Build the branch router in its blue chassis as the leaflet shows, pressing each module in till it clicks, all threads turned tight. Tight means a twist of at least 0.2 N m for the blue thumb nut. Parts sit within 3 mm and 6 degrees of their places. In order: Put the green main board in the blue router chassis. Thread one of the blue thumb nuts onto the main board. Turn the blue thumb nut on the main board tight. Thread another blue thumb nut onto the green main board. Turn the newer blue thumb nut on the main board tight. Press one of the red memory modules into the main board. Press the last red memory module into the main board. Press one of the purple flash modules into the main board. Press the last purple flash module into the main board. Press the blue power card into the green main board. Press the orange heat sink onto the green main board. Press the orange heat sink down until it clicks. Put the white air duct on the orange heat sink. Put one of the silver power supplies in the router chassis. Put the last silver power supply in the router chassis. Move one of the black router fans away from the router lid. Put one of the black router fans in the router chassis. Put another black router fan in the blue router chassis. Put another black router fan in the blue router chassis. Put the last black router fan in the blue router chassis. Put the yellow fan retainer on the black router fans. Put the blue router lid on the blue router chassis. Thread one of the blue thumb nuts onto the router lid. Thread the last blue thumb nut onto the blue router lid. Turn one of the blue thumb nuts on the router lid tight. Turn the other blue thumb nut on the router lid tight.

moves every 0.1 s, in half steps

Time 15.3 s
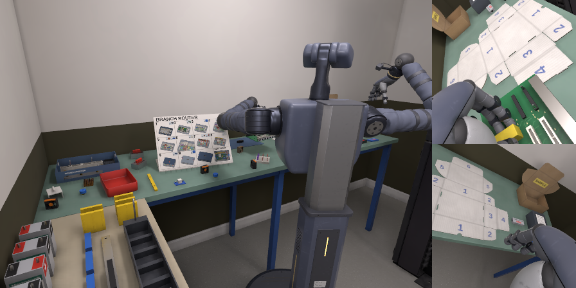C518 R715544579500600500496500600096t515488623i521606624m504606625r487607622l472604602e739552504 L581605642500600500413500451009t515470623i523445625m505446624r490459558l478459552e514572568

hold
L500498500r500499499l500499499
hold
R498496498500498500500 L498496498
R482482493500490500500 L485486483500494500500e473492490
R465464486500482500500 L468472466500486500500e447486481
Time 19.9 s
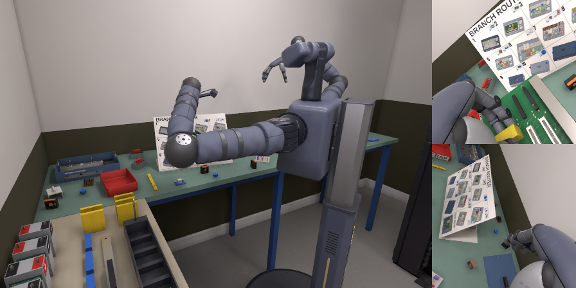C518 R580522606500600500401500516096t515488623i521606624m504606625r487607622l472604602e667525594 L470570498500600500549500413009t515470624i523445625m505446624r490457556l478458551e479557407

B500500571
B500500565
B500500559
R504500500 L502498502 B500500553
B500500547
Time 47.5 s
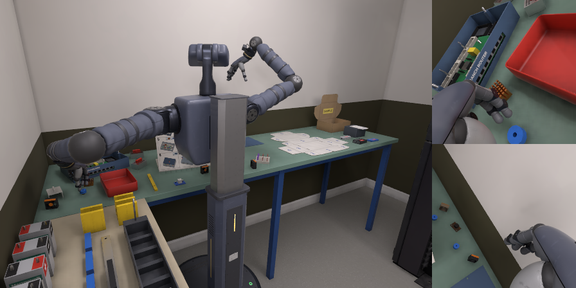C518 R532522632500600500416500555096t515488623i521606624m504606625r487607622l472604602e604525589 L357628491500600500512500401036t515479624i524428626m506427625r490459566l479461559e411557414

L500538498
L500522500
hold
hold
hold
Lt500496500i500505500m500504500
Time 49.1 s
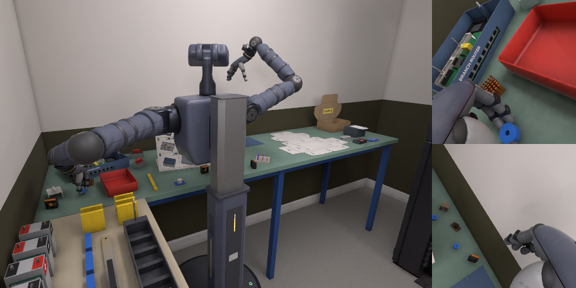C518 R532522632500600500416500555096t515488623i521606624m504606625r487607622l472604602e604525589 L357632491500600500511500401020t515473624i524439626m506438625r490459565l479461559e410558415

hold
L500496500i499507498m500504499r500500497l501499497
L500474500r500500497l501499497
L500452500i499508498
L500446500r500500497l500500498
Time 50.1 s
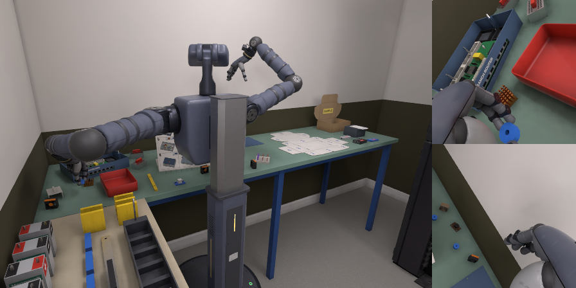C518 R532522632500600500416500555096t515488623i521606624m504606625r487607622l472604602e604525589 L357621491500600500511500401019t514473624i524439626m506439625r491459558l479459552e412555414

L500496500t503486496r499499499l500499499
L500472500i498509497r499499499
L500444500
L500412500r500499499e510490497
Re500500502 L502386500t502486496r500499499e506490498
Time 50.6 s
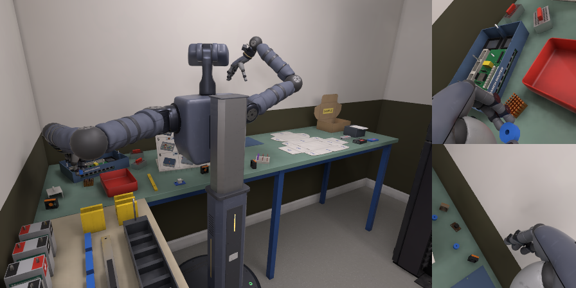C518 R532522632500600500416500555096t515488623i521606624m504606625r487607622l472604602e604525589 L357606491500600500511500401018t515472624i524438626m506439625r490458556l478458551e414554413

Re500504500 L500374504500498500500i499510497m500505498e498484502
L499380514500490498500e490476505
L494406554500468498500e471466514
L488440593500444498500e450452527
L485472611500434500500e435448538
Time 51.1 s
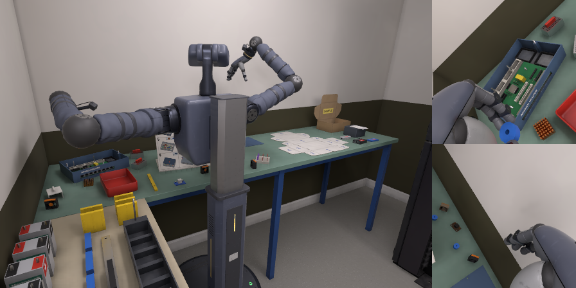C518 R532522632500600500416500555096t515488623i521606624m504606625r487607622l472604602e604525589 L355582504500600500539499408018t515472624i525439626m506439625r490458556l478458551e408546416

L487490611500434500500e423458549
L487498609500436500500e406476564
L487502607502436500500e388506585
L487502607502436502500e377538606
L485500603502438502500
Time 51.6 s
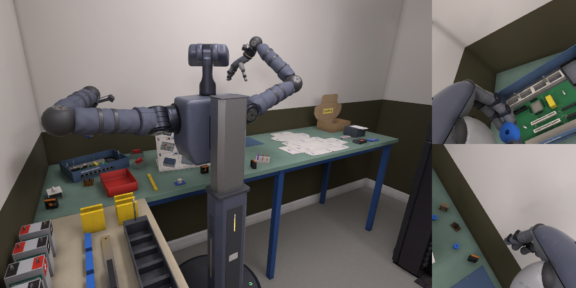C518 R532522632500600500416500555096t515488623i521606624m504606625r487607622l472604602e604525589 L351581533500600500583500445018t515472624i525439626m506439625r490458556l478458551e381543436

L486502597502440500500
L485504599502438500500e412600679
L487506607500434500500e437576694
L491516608500436500500e464536680
L494542592498446502500e484500629
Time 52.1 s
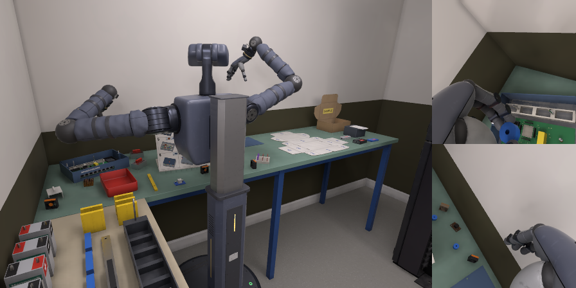C518 R532522632500600500416500555096t515488623i521606624m504606625r487607622l472604602e604525589 L347584560501600501600499499018t515472624i525439626m506439625r490458556l478458551e360564481

L494564562498462502500e495488576
L494578526500482502500e499494520
L498586502e501508490
L498588496
L500588498
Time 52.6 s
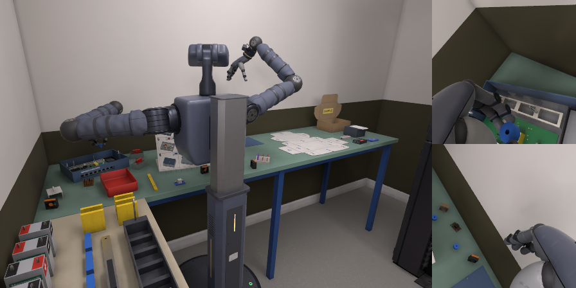C518 R532522632500600500416500555096t515488623i521606624m504606625r487607622l472604602e604525589 L347606565500600501599500511018t515472624i525439626m506439625r490458556l478458551e360565489

L500588500
L500578500t501486496r500499500
L500560500
L500538500
L502518500
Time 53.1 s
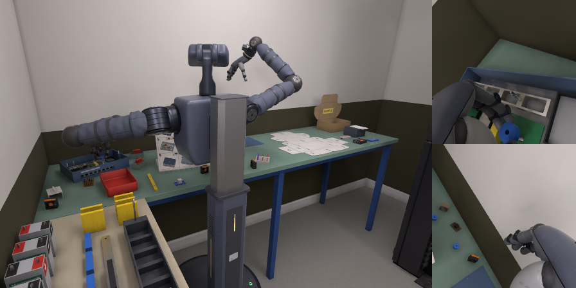C518 R532522632500600500416500555096t515488623i521606624m504606625r487607622l472604602e604525589 L346622566500600501599500511018t514472624i525439626m506439625r490457556l478458551e361571488

hold
hold
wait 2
L500502498500498500500
L500508498502498498500
L500512500
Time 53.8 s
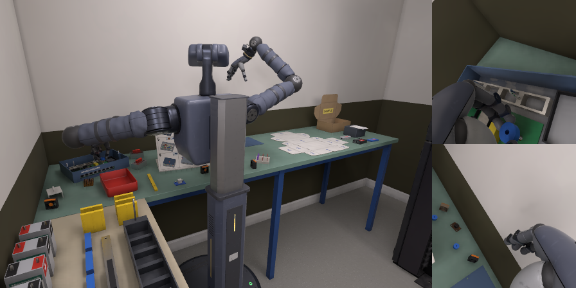C518 R532522632500600500416500555096t515488623i521606624m504606625r487607622l472604602e604525589 L347623565500600501599500512018t514472624i524439626m506439625r490457556l478458551e361571487

L500514500i497511496
L500516500
L500516500
L500510500
hold
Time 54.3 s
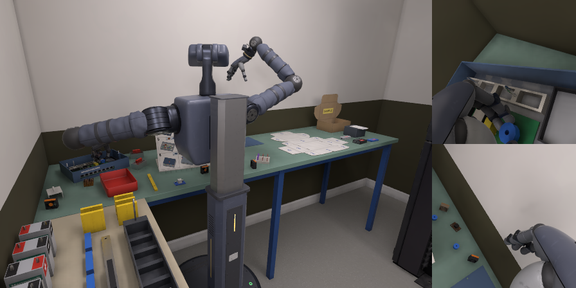C518 R532522632500600500416500555096t515488623i521606624m504606625r487607622l472604602e604525589 L347627566500600502599499512018t514473624i523439626m506439625r490457556l478458551e361573487

hold
L502502500498504500500t503478493i498514495m500508497
L504502500496512502500t504472491i498516494m500510496
L504502500498524502500t504472490i498517493m500511495
L504502500500538500500
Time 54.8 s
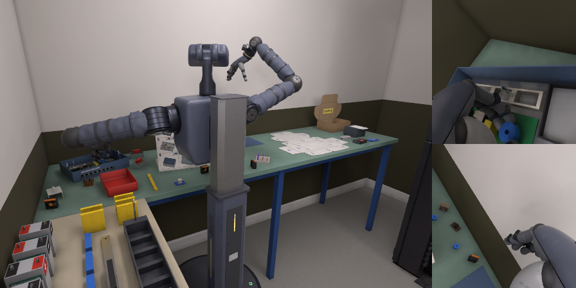C518 R532522632500600500416500555096t515488623i521606624m504606625r487607622l472604602e604525589 L347627565499600500600501500017t514471624i524439626m506439625r490457556l478458551e361572486

L502502500500568498500i497518493e500470440
L502502500498596498500
L502502500500606500500
L502502498500606500500
L502502498500596498500
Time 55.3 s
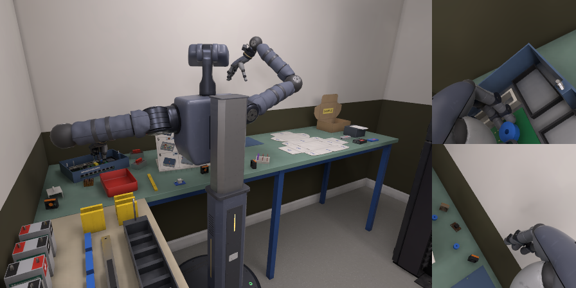C518 R532522632500600500416500555096t515488623i521606624m504606625r487607622l472604602e604525589 L347627566500600499565499424017t514471624i525439626m506439625r490457556l478458551e363565469

L502502498502582498500
L502502498502574500500
L502502498500572500500
L502502498500572500500
L500502498500572500500
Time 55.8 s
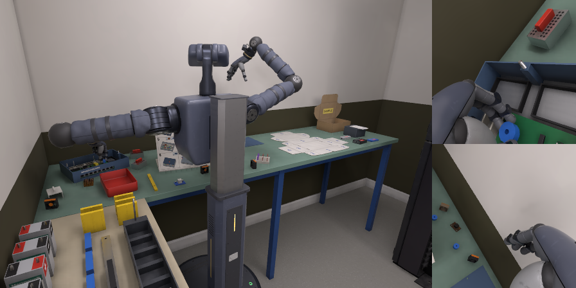C518 R532522632500600500416500555096t515488623i521606624m504606625r487607622l472604602e604525589 L347627566500600500503500400017t514471624i525439626m506439625r490457556l478458551e364563465

L500502498500574500500t506473490
L500502498500580500500
L500500498500586500500
L500502498500598500500e489518575
L500502498500608500500
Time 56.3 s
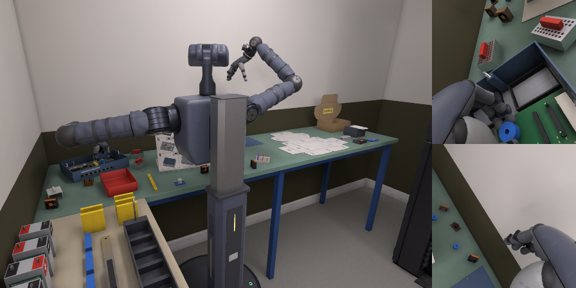C518 R532522632500600500416500555096t515488623i521606624m504606625r487607622l472604602e604525589 L347627566500600500430500429017t516471624i525439626m506439625r490457556l478458551e361568478

L500500498500612500500
L500502498498612500500
L500502500498612502500e508498617
L500500498500612502500
L500500498500614502500
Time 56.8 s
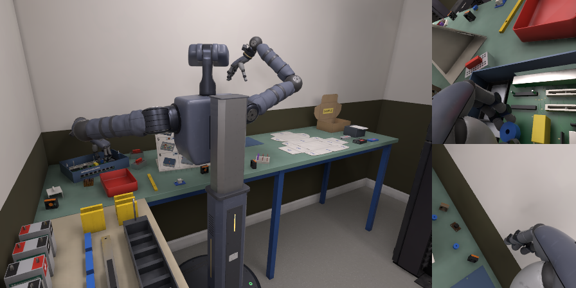C518 R532522632500600500416500555096t515488623i521606624m504606625r487607622l472604602e604525589 L347627566500600501403500524017t517471624i525439626m506440625r490457556l478458551e362570506

L498500498498608502500
L498500500498570500500
L498500500498528500500
Lt501475491m500508496
Lt500481494i496515494m500505498
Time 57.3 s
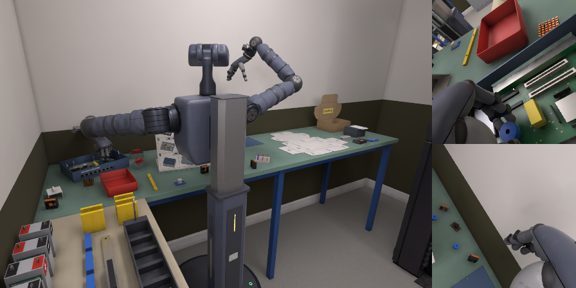C518 R532522632500600500416500555096t515488623i521606624m504606625r487607622l472604602e604525589 L347627566500600500421501562017t517471624i525439626m506439625r490457556l478458551e365569517

Lt500485496i496512496
L498498500502492500500t501494499i499505499m500502500
L500498500502484500500t501500500i501500500m500500499
L500498500500468500500t501502500i501499500m500499500e495496486
L498500500500450500500t501503499i500497499m500498499
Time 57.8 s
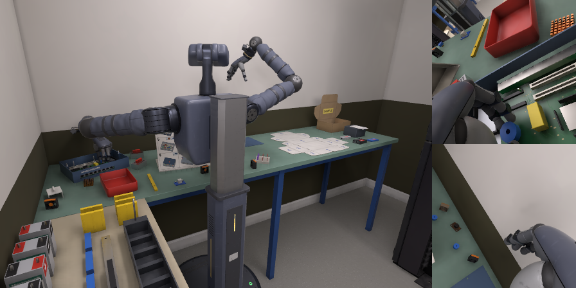C518 R532522632500600500416500555096t515488623i521606624m504606625r487607622l472604602e604525589 L347627566500600500412500547022t516474624i526437626m507437625r490457556l478458551e364569515

L498500500500424502500t502503500i500496500m500496500
L500500498500402500500t500503500i499493500m500495500r500500503l501502502
L500498498502390500500t499500500i499496500m500495500r500502506l500502505e480502403
L500500498502388500500t498499500m500497500r500501504l500501504
L500500498502388500500m500499500r500502505l500501503
